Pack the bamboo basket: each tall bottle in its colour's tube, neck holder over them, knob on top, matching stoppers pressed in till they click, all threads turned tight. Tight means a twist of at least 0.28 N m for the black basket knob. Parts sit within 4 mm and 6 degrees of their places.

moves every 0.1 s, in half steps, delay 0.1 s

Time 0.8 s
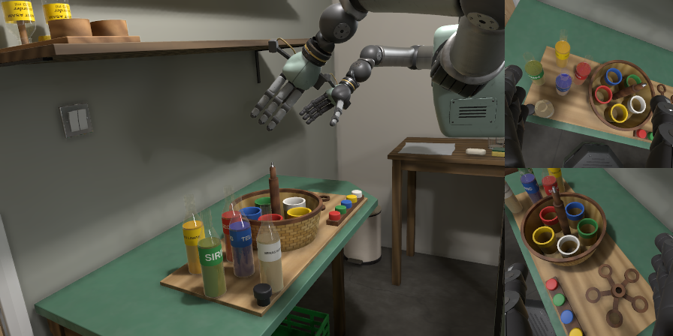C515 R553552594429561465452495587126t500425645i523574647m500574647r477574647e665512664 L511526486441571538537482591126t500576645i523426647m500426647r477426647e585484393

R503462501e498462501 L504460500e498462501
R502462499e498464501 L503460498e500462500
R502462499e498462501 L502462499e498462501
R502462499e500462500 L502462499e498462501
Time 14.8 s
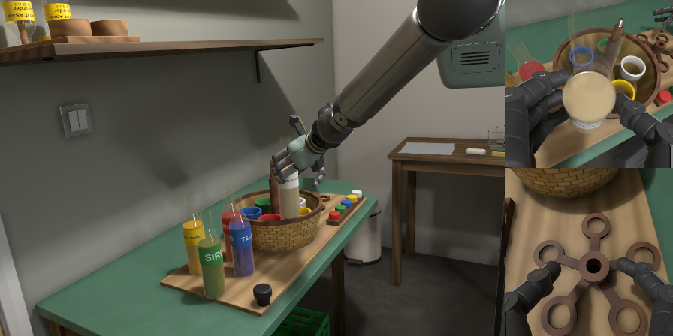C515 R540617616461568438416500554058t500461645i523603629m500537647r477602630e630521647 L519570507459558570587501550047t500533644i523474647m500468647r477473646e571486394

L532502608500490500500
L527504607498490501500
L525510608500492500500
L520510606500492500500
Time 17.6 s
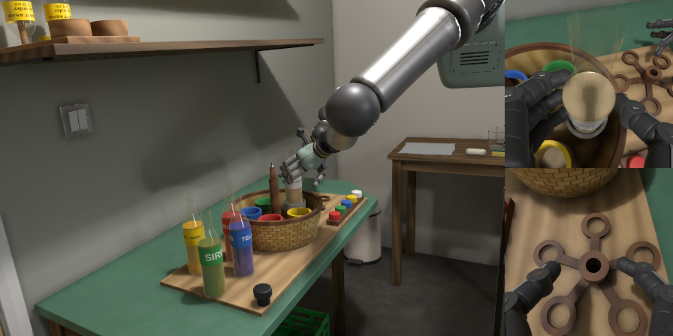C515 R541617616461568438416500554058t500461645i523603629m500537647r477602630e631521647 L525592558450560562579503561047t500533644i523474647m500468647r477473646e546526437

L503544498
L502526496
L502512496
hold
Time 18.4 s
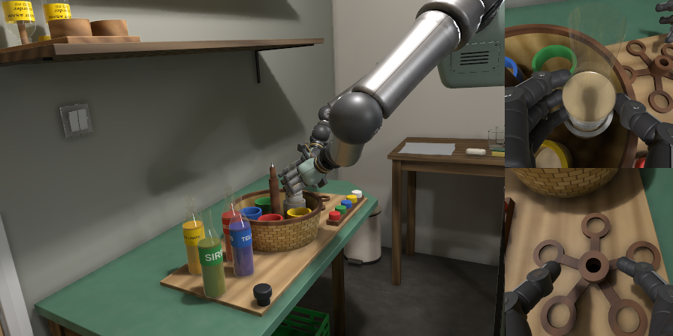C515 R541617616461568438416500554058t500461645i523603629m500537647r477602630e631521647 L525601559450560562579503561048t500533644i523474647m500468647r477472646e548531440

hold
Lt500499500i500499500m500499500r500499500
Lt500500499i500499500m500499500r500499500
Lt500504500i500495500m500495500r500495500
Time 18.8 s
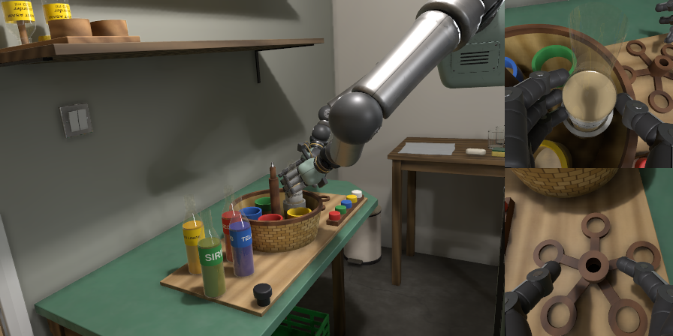C515 R541617616461568438416500554058t500461645i523603629m500537647r477602630e631521647 L525601559450560562579503561052t500536644i523472647m500466647r477471647e548531440

Lt500509500i500487499m500492500r500487500
L502498496500498500500t500513501i500483499m500490500r500486500
Lt500510501i500487500m500492500r500489500
Lt500505500i500494500m500496500
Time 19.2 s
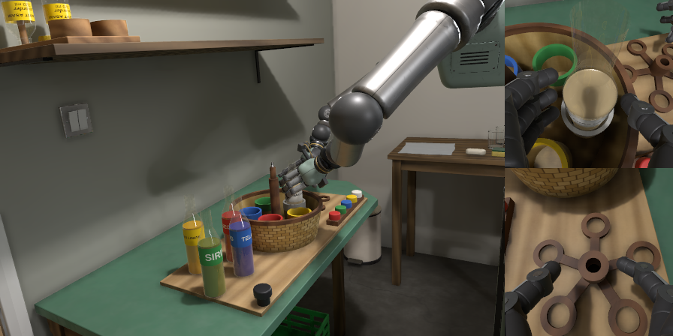C515 R540617616461568438416500554058t500461645i523603629m500537647r477602630e631521647 L525601558449560562579503562069t500545645i523458646m500458647r477459647e548531440

Lt500501500
hold
hold
L504496495500502500500
L511492487
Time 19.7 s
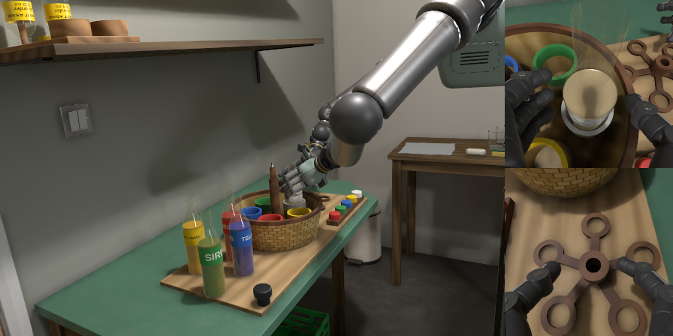C515 R540617616461568438416500554058t500461645i523603629m500537647r477602630e631521647 L525601558449560562579503562074t500547645i523455647m500455647r477455647e548531440

L525488460500502500500
L539486431497502499500
L525484407496504498500e513456426
L500484396496504498500e512436417
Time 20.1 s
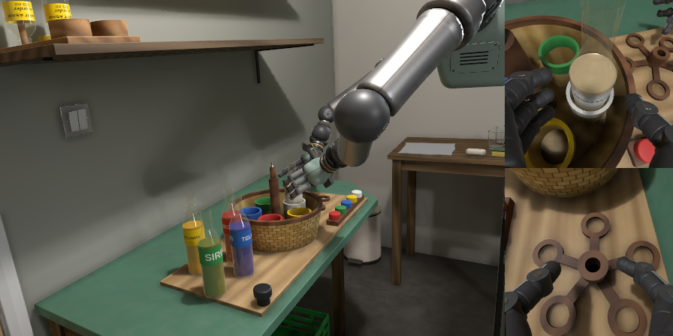C515 R540617616461568438416500554058t500461645i523603629m500537647r477602630e631521647 L530599550451561562580503561074t500547645i523455647m500455647r477455647e550528432

L479486392494504497500e517426417
L468486396493506495500e521422424
L462488397492508493500e525420430
L454488397489508493500e528424440
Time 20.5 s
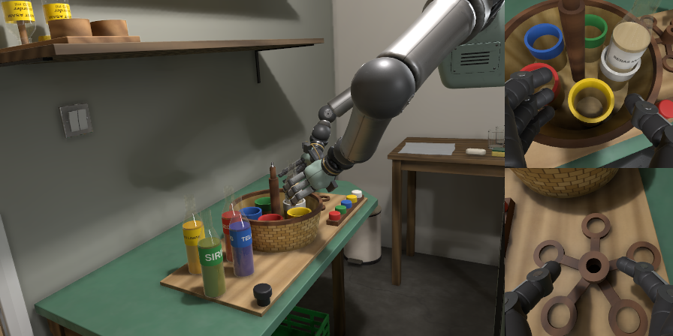C515 R540617616461568438416500554058t500461645i523603629m500537647r477602630e631521647 L527596528454565561582504558074t500547645i523455647m500455647r477455647e554513415

L454488400487508494500e527430450
L452490401486510492500
L450490402485510490500
L449488404484512488500
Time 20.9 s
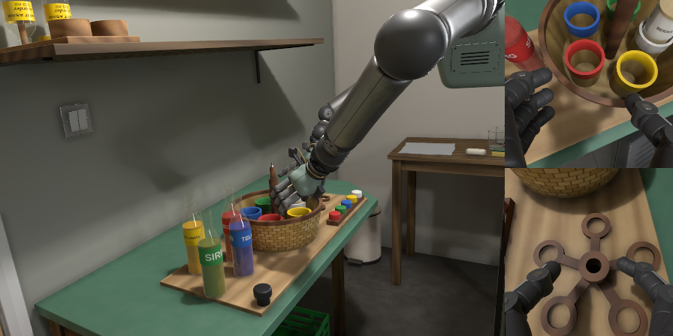C515 R541617615461568438416500554058t500461645i523603629m500537647r477602630e631521647 L517594505462573557585504552074t500547645i523455647m500455647r477455647e560498403

L449490404485512490500
L447490401483510491500
L446492402486508492500
L441490405489508493500
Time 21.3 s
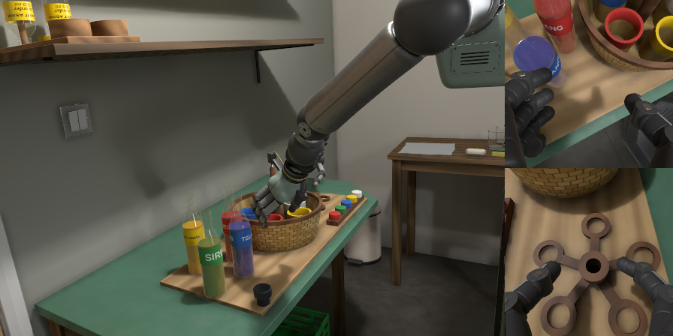C515 R540617616461568438416500554058t500461645i523603629m500537647r477602630e631521647 L506593484472582551589503545074t500547645i523455647m500455647r477455647e565490398

L438492409490508494500
L430492415490506494500
L421494430491504496500
L411496445494504497500
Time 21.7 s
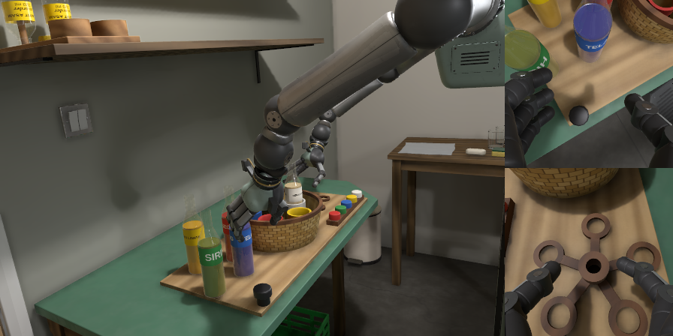C515 R540617615461568438416500554058t500461645i523603629m500537647r477602630e631521647 L492591464479586546592501540074t500547645i523455647m500455647r477455647e564489398

L411498470495502499500e438518552
L421500490495502499500e437518559
L449498499
hold
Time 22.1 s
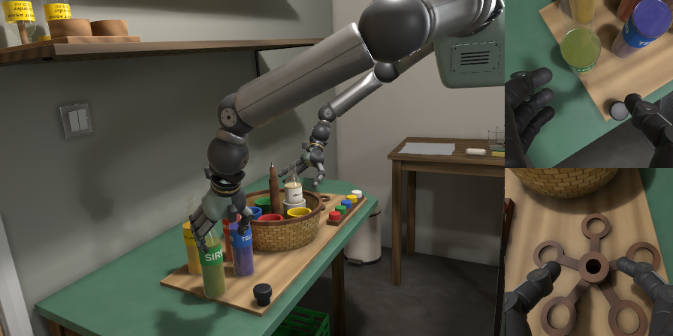C515 R540617615461568439416500554058t500461645i523603629m500537647r477602630e631521647 L472591456482588543593501538074t500547645i523455647m500455647r477455647e552493408

hold
L506496499
hold
L501498502
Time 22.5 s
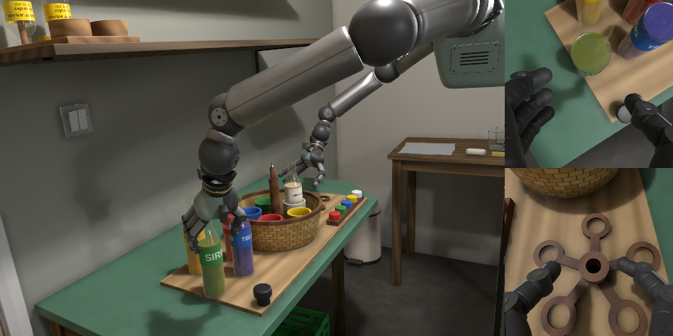C515 R541617615460568438416500554058t500461645i523603629m500537647r477602630e631521648 L471591456482589543593501537074t500547645i523455647m500455647r477455647e551494410

L500498504
L500496504
L502496503
hold
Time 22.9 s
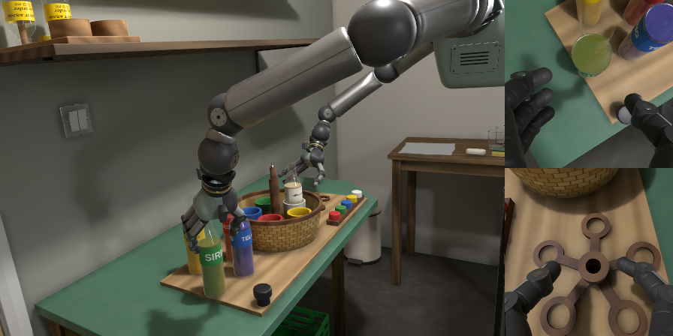C515 R540617615461568438416500554058t500461645i523603629m500537647r477602630e631521647 L470591456482589543593501538074t500547645i523455647m500455647r477455647e551494410

hold
hold
L497512515t500497500i500503500m500502500r500503500
L493526532t500495500i500505500m500505500r500505500
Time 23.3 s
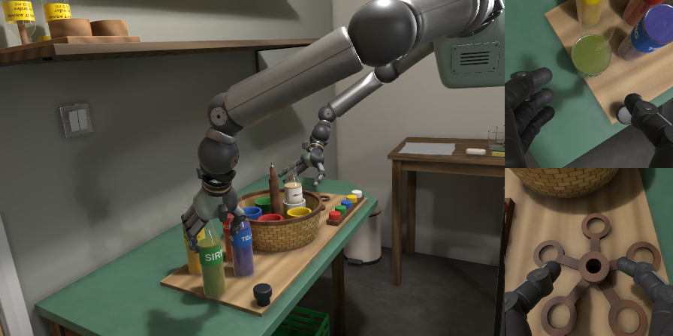C515 R540617615461568438416500554058t500461645i523603629m500537647r477602630e631521647 L470591456482589543593501538074t500547645i523455647m500455647r477455647e551494410

L489534548502498499500t500495500i500505500
L484534553t500495500i500505500m500505500r500505500
L487528545t500495500i500505500m500505500r500505500
L488518532t500495500i500505500m500505500r500505500
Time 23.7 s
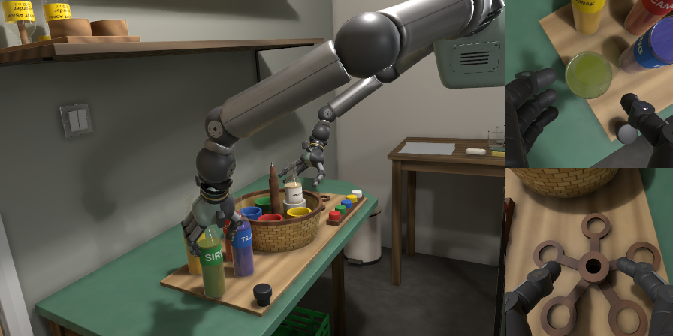C515 R540617615461568438416500554058t500461645i523603629m500537647r477602630e631521647 L467598465482588543592500538065t500543645i523460647m500460647r477460647e546498417

L496508516t500495500i500505500m500505500r500505500
Lt500495500i500505500m500505500r500505500
Lt500495500i500505500m500505500r500505500
Lt500495500i500505500m500500499r500505500
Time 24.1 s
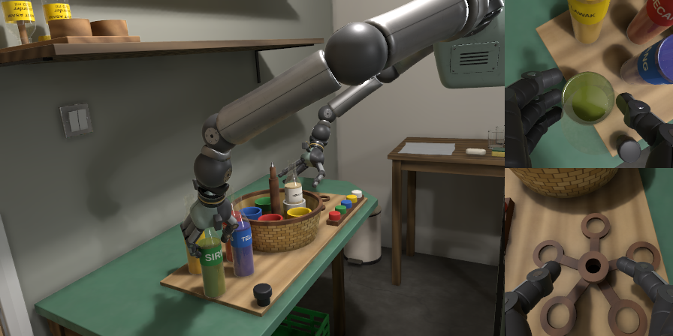C515 R540617616461568438416500554058t500461645i523603629m500537647r477602630e631521648 L465601470482588543592500538055t500537645i523466647m500465647r477466647e544501421

Lt500499500i500505500r500505500
Lt500501500i500505500r500505500
Li500505500r500505500
Li500505500r500505500
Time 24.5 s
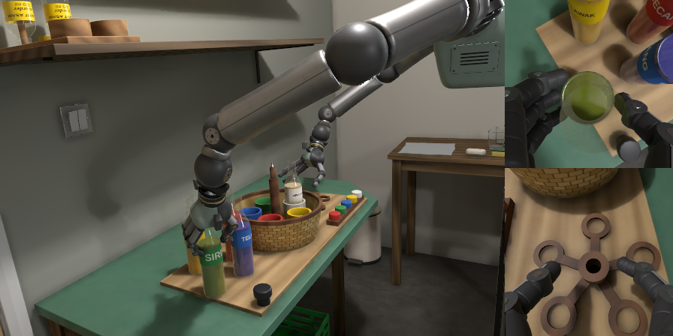C515 R540617616461568438416500554058t500461645i523603629m500537647r477602630e631521647 L465601470482588543592500538053t500536645i523471647m500464646r477471647e544501421

Li500505500m500500501r500500499
Lt500493499i500502499m500502500r500503499
Lt500480495i500508498m500509499r500509498
Lt500468490i500514496m500516497r500516496
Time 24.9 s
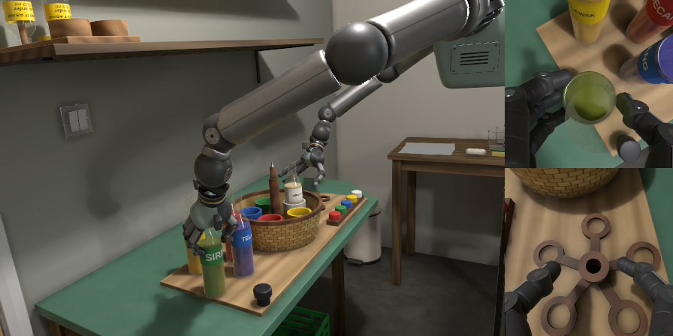C515 R540617615461568438416500554058t500461645i523603629m500537647r477602630e631521647 L465601469482588543592500538054t500536645i523475647m500465647r477473646e544501420

Lt500467487i500518494m500517496r500518494
Lt500467488i500519494m500519496r500520494
Lt500468488i500519494m500520496r500521494
hold
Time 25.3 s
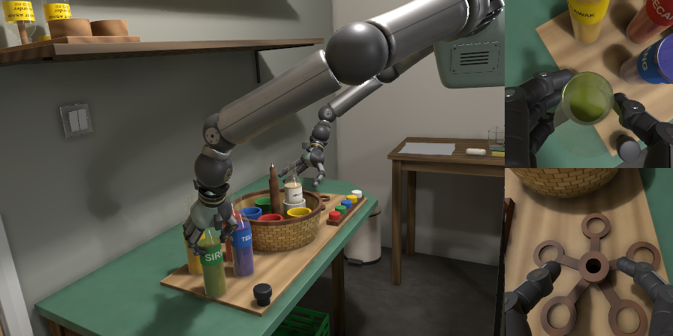C515 R540617616461568438416500554058t500461645i523603629m500537647r477602630e631521647 L465601470482588543592500538047t500532644i523475646m500466646r477474646e544501420

hold
hold
L504498500
L506496499
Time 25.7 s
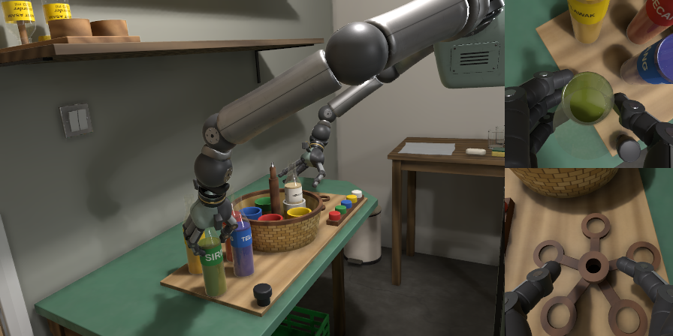C515 R540617616461568438416500554058t500461645i523603629m500537647r477602630e631521647 L465601470482588543592500538047t500532644i523476646m500467646r477475647e544501420

hold
hold
hold
L503492501
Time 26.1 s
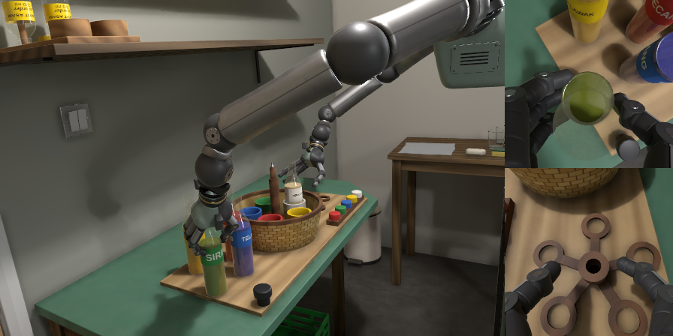C515 R540617615461568438416500554058t500461645i523603629m500537647r477602630e631521647 L466601469482588543592500538047t500532644i523476646m500467647r477475647e544501420

L507484500
L528470500501502502500
L555458499501504502500
L580448498500508500500
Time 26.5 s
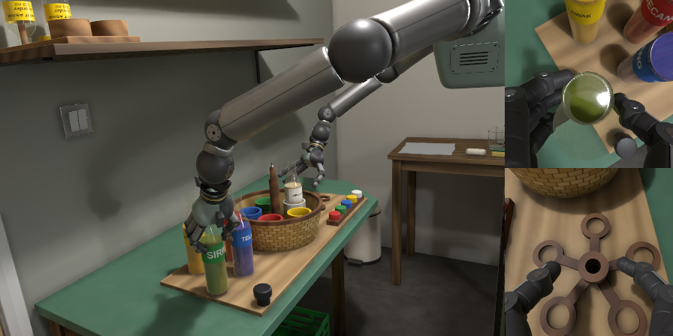C515 R540617616461568438416500554058t500461645i523603629m500537647r477602630e631521648 L468598469482588543593500538047t500532644i523476646m500467647r477475647e546499417

L593442504500510500500
L597440516500512500500
R503500501 L595442528500512500500
L584442549502516499500
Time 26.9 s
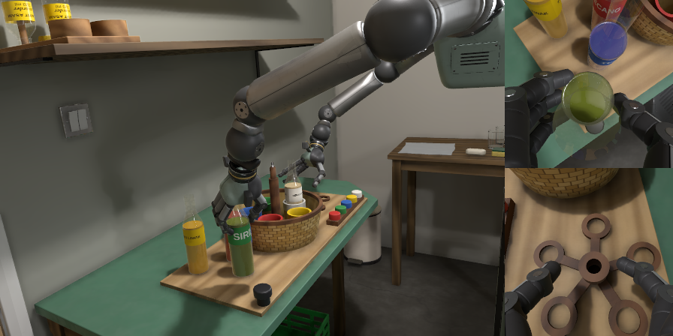C515 R541617615461568438416500554058t500461645i523603629m500537647r477602630e631521647 L486587470484589544595501532047t500532644i523476646m500467647r477475647e557491404

L571444563501518497500
L549444580500520500500
L532450595500522500500e458498531
L511456602500524500500e439502551
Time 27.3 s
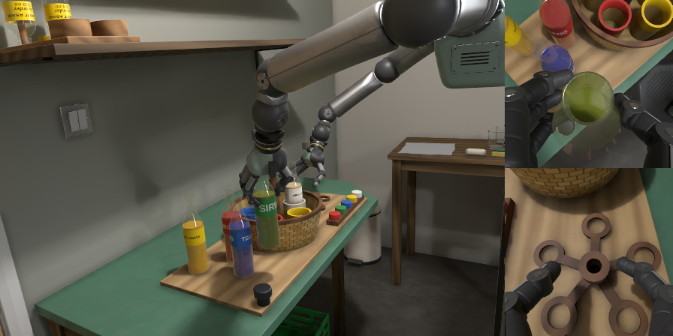C515 R541617615461568438416500554058t500461645i523603629m500537647r477602630e631521647 L501576483490589545598501520047t500532644i523476646m500467647r477475647e560488401

L494460605500526500500e429512569
L483468607501526497500e425514582
L476474606502524499500e424510592
L473480601500522500500e431506597
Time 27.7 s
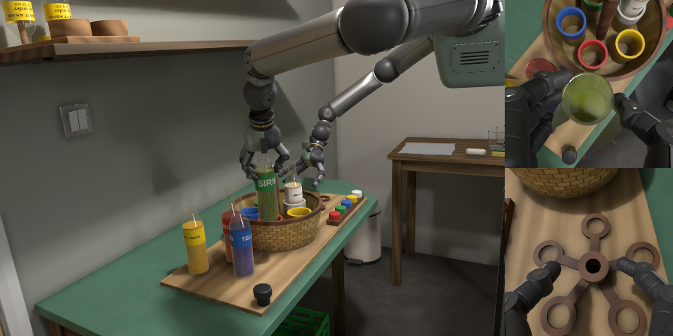C515 R540617616460568438416500554058t500461645i523603629m500537647r477602630e630521647 L501568506499589546600500501047t500532644i523476646m500467647r477475647e546490415

L473482606501522502500e433504608
L476490606501520502500e445502608
L480494609499518503500
L492502606498516501500
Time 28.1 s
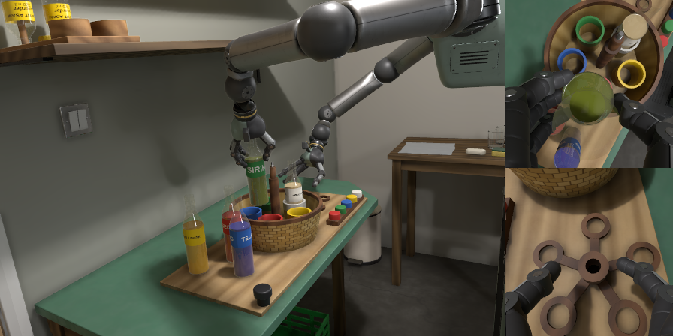C515 R540617615461568438416500554058t500461645i523603629m500537647r477602630e631521647 L494565529507589546599500484047t500532644i523476646m500467647r477475647e533490436

L504508606500514500500
L521520601500512500500
L535528593501508502500m500520495r500521492
L541530575501506502500e497518566
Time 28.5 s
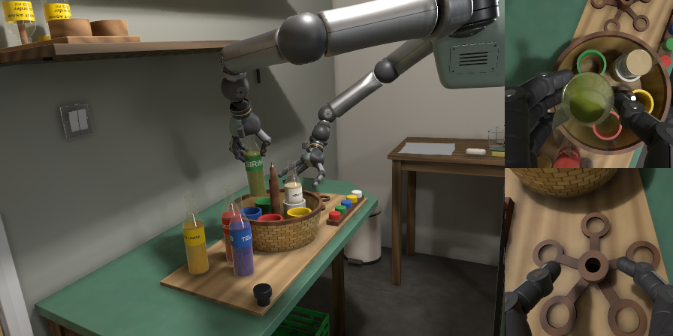C515 R540617616461568438416500554058t500461645i523603629m500537647r477602630e631521648 L494568552512589544596500473047t500532644i523476646m500467647r477475647e527492459

L537524552501504502500e499510547
L525512527
L510502506
hold
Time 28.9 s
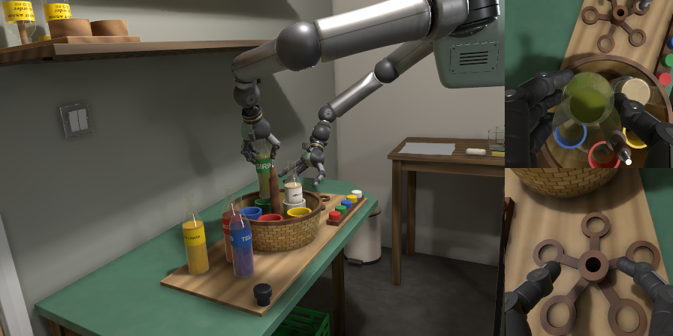C515 R541617616460568438416500554058t500461645i523603629m500537647r477602630e631521648 L502574565513589543595501470047t500532644i523476646m500467647r477475647e527495469

hold
hold
hold
L502496496
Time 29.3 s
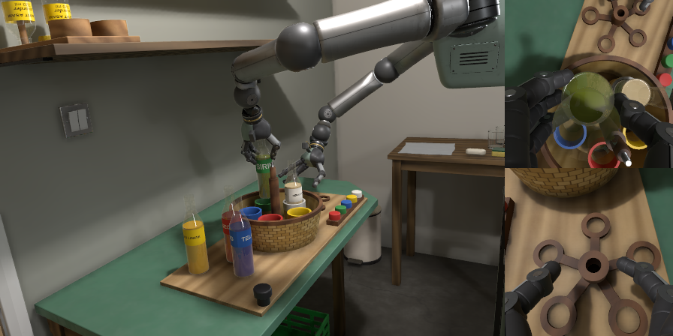C515 R540617616461568438416500554058t500461645i523603629m500537647r477602630e631521648 L501574565513589544595501470047t500532644i523476646m500467647r477475647e527495468

hold
hold
L502496496
hold
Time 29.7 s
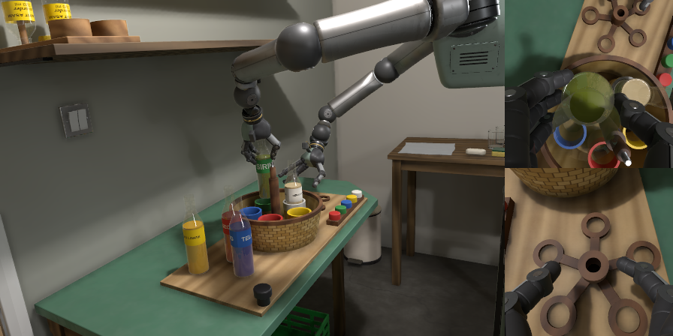C515 R541617616461568438416500554058t500461645i523603629m500537647r477602630e631521648 L501574565513589544595501470047t500532644i523476646m500467647r477475647e527495468

hold
L501502497499500503500
L498508497498500504500
L498512497498500504500
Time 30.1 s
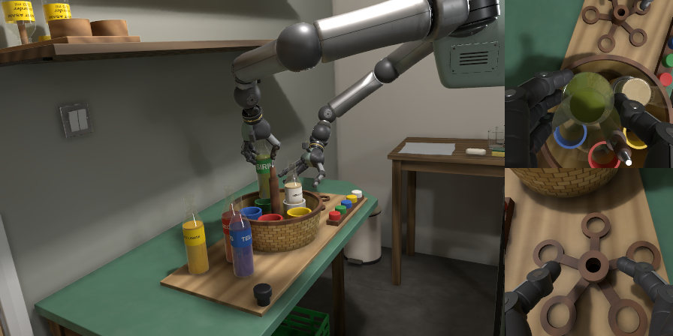C515 R540617616461568438416500554058t500461645i523603629m500537647r477602630e631521648 L501575564512589543595502470047t500532644i523476646m500467647r477475647e527495468

L499514498498500504500
L501516497499500503500
L501514497
L502508496
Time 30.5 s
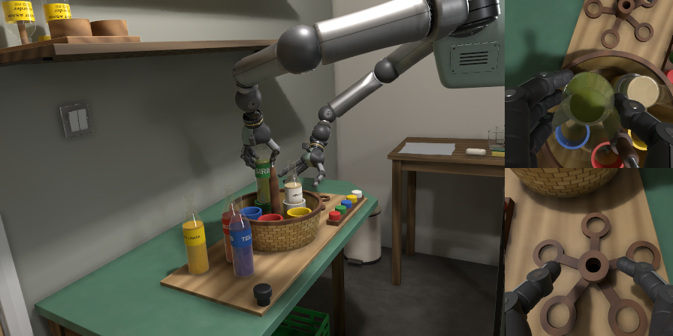C515 R540617616461568438416500554058t500461645i523603629m500537647r477602630e631521648 L500579564510590542595503470047t500532644i523476646m500467647r477475647e527497469

hold
hold
hold
L501514497
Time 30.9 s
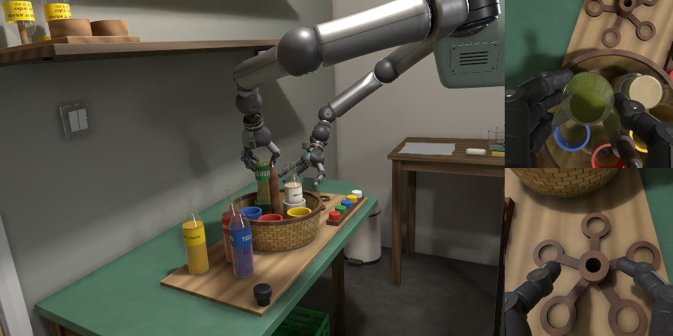C515 R540617616461568438416500554058t500461645i523603629m500537647r477602630e631521648 L500580564510590542595503470047t500532644i523476646m500467647r477475647e527498469

L501536497
L502552499
L501556497
L502554496499500503500
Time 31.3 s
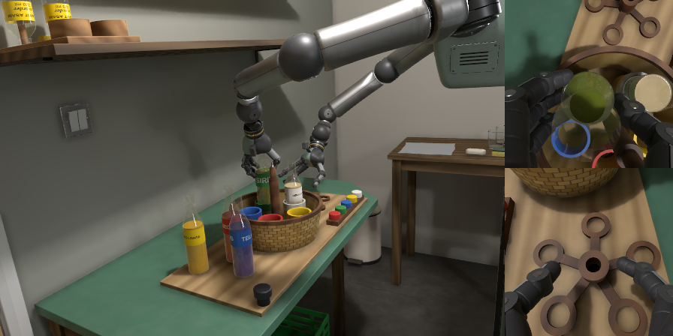C515 R541617616461568438416500554058t500461645i523603629m500537647r477602630e631521648 L500587564510590542595503470047t500532644i523476646m500467647r477475647e528501471

L502544496
L501528497t500469489r500521492
L502518496
L503506498
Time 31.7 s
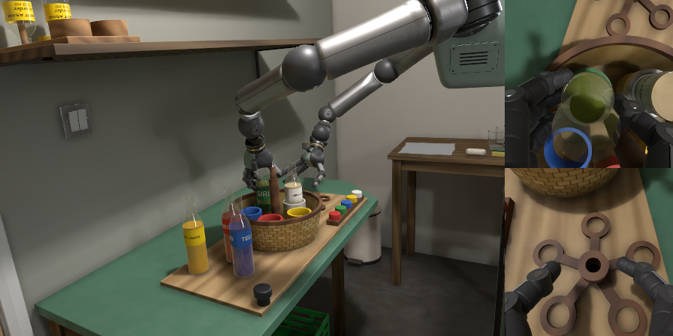C515 R540617616461568438416500554058t500461645i523603629m500537647r477602630e631521648 L500598564509590542595504470047t500532644i523476646m500467647r477475647e530507473

hold
hold
L502496496
hold
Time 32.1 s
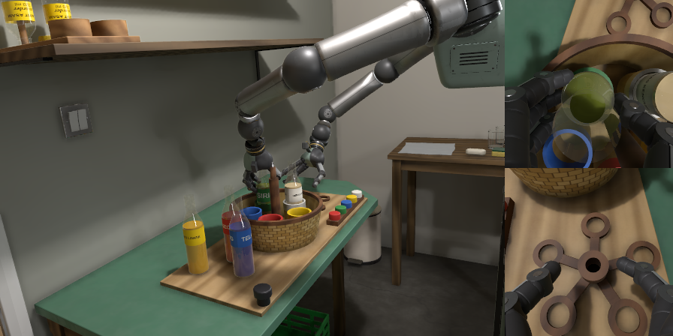C515 R540617616461568438416500554058t500461645i523603629m500537647r477602630e631521648 L500599564510591541595504470047t500532644i523476646m500467647r477475647e530507474

hold
hold
L502496496500500500500
hold
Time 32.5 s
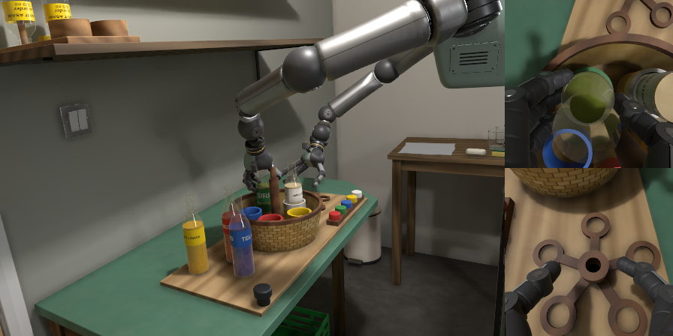C515 R540617616461568438416500554058t500461645i523603629m500537647r477602630e631521648 L500599564510591541595504469047t500532644i523476646m500467647r477475647e530507474

hold
hold
L503500498501498502500t500477494i500513497m500514497r500515495
Lt500493499i500504499m500504499r500505499
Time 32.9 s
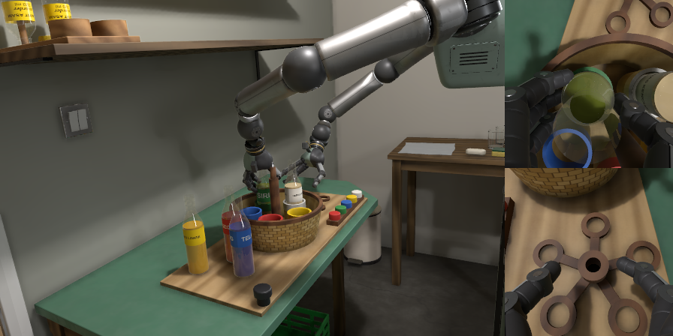C515 R541617616461568438416500554058t500461645i523603629m500537647r477602630e631521648 L500599564510591541595503469047t500532644i523476646m500467647r477475646e530507474

Lt500501500i500499500m500499500r500499500
L502500499501498502500
Li500499500m500499500r500499500
Lt500500499r500499500
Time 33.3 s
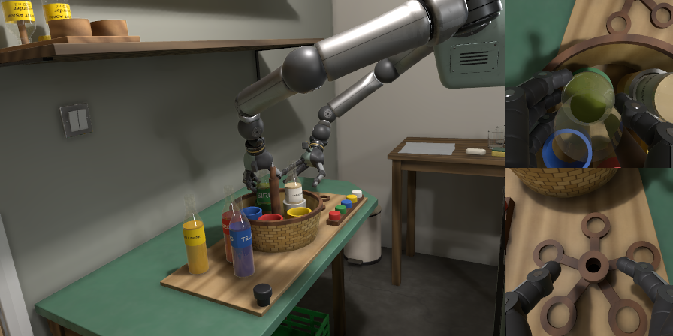C515 R541617616461568438416500554058t500461645i523603629m500537647r477602630e631521648 L500599564510591541595503470051t500535645i523475647m500465647r477474647e530507474

Lt500502500i500497500m500497500r500497500
L503496498t500506500i500490500m500493500r500490500
L503488498503502501500t500511500i500482499m500491500r500485499
L501462502503500501500t500513501i500483500m500489500r500485500
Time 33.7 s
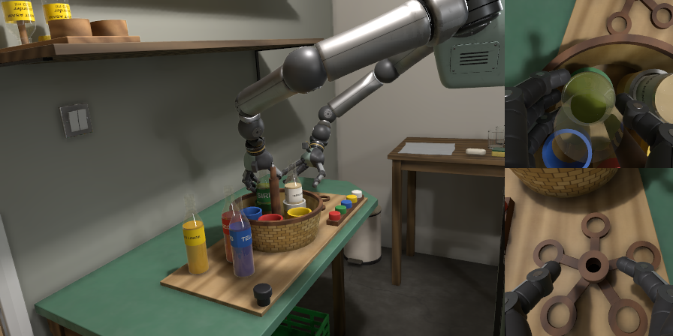C515 R541617616461568438416500554058t500461645i523603629m500537647r477602630e631521648 L500599564510591541595503470057t500537644i523471647m500462647r477470647e530507474

L498434501503496501500t500508500i500489500m500493500
L496412493505496501500t500503500i500496500m500497500
L493400481507494500500m500501500
L488398463509492499500m500502500e493458444
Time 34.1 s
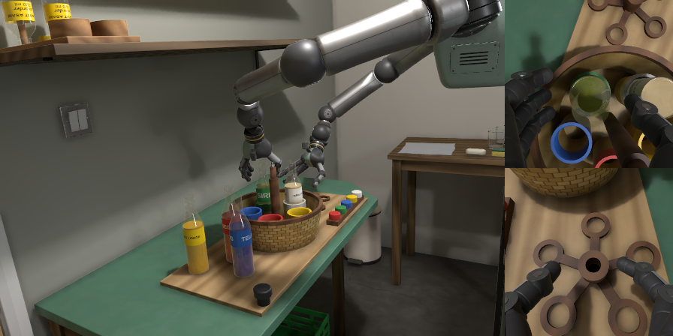C515 R541617616461568438416500554058t500461645i523603629m500537647r477602630e631521648 L500586564509589544596505472076t500547645i523455647m500453647r477456647e528503469

L487408445511492498500e500464428
L487422425512490497500e509474412
L486434411512488497500e521482400
L482450402515486498500e529492398
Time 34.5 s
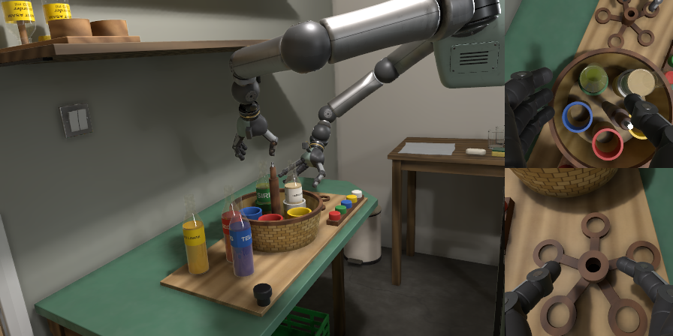C515 R541617616461568438416500554058t500461645i523603629m500537647r477602630e631521647 L497567554506586551598506479074t500547645i523455647m500455647r477455647e529495452

L481464395517484497500e540492394
L481476391517484497500
L480486394517484497500
L477498393518484499500
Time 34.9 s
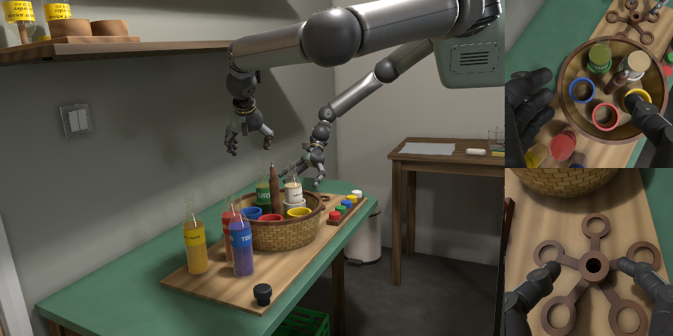C515 R541617615461568438416500554058t500461645i523603629m500537647r477602630e631521648 L492558532500579561599506491074t500547645i523455647m500455647r477455647e537493428

L477508393518484499500
L478518395517484497500
L479528396517484497500
L484538401516484500500
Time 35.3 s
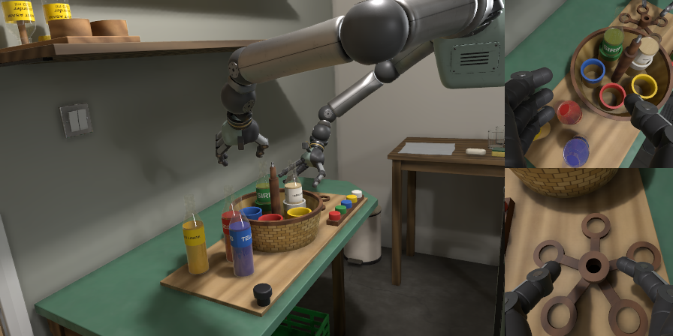C515 R541617615461568438416500554058t500461645i523603629m500537647r477602630e631521648 L487560509494571571600505504074t500547645i523455647m500455647r477455647e550493411

L487550406515486498500
L494564413513488499500
L502576423512490500500
L510586437509490499500
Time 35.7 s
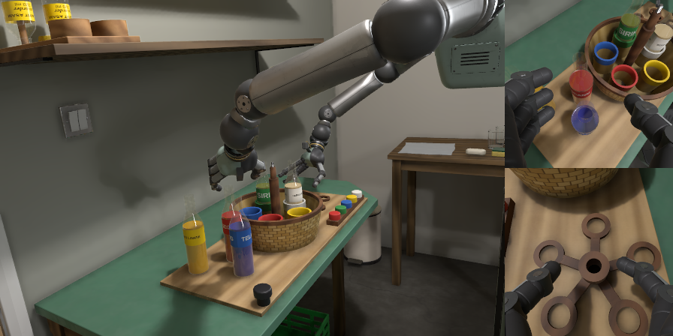C515 R541617615461568438416500554058t500461645i523603629m500537647r477602630e631521647 L483571488487562577599503515074t500547645i523455647m500455647r477455647e559493403

L513592446506492499500
L515580461504494500500e493528511
L514560476504496500500
L509532488
